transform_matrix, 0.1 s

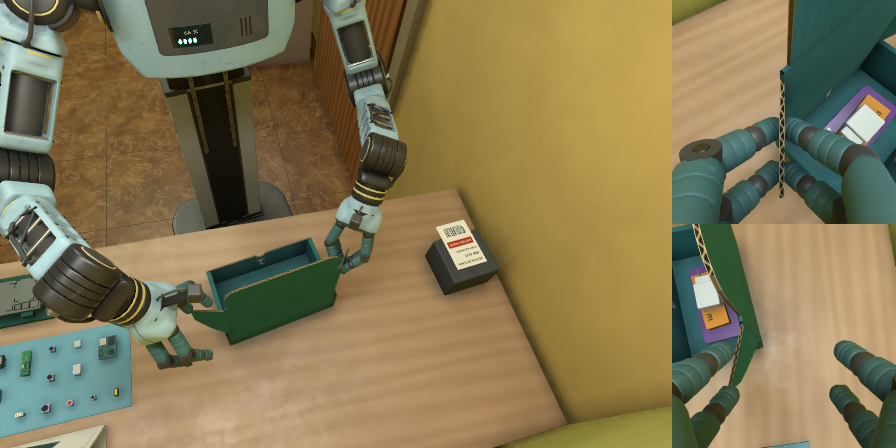R 548 -180 227, 16 41 -90, 97 -26 5, 69, tips 18 -43 131, 19 43 131, -19 43 131, -19 -42 131. L 500 106 166, 44 -46 -77, -71 -70 1, 0, tips 19 5 130, 19 -8 130, -19 -7 131, -19 5 131. Base. Camera 791 -126 915, -43 29 -86, 40 91 11
right matrix: 0.206 0.965 0.160 0.548 0.874 -0.255 0.414 -0.180 0.440 0.054 -0.896 0.227; gripper: 0.069; thumb: 0.018 -0.043 0.131; index: 0.019 0.043 0.131; middle: -0.019 0.043 0.131; ring: -0.019 -0.042 0.131
left matrix: 0.547 -0.710 0.444 0.500 -0.545 -0.704 -0.455 0.106 0.636 0.007 -0.772 0.166; gripper: 0.000; thumb: 0.019 0.005 0.130; index: 0.019 -0.008 0.130; middle: -0.019 -0.007 0.131; ring: -0.019 0.005 0.131
base: 0.000 0.000 0.000

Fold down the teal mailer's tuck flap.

right matrix: 0.081 0.991 0.104 0.583 0.952 -0.108 0.287 -0.172 0.295 0.076 -0.952 0.243; gripper: 0.070; thumb: 0.018 -0.042 0.131; ring: -0.019 -0.043 0.130
left matrix: 0.540 -0.720 0.436 0.501 -0.548 -0.694 -0.467 0.107 0.639 0.014 -0.769 0.165; thumb: 0.019 -0.021 0.114; index: 0.019 0.027 0.103; middle: -0.019 0.031 0.102; ring: -0.019 -0.030 0.103
